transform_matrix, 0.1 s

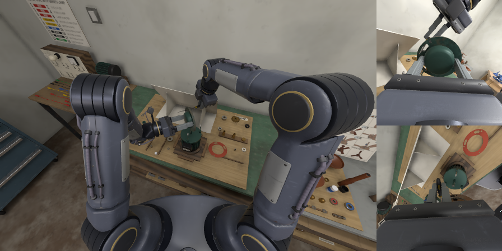R 539 -63 331, 26 13 -96, -90 -34 -29, 11. L 461 6 309, 35 -93 -1, -86 -33 39, 75. Base. Head 0 52. Camera 49 -1 793, 62 0 -79, 0 -100 0
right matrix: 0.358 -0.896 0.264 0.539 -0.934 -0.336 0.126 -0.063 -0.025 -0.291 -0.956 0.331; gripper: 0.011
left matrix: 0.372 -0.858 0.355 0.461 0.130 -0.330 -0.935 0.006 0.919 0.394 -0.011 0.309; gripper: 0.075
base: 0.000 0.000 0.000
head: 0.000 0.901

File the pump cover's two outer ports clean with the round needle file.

right matrix: 0.352 -0.897 0.267 0.535 -0.936 -0.329 0.129 -0.054 -0.028 -0.295 -0.955 0.333; gripper: 0.000
left matrix: 0.372 -0.860 0.349 0.460 0.132 -0.324 -0.937 0.006 0.919 0.395 -0.007 0.310; gripper: 0.065
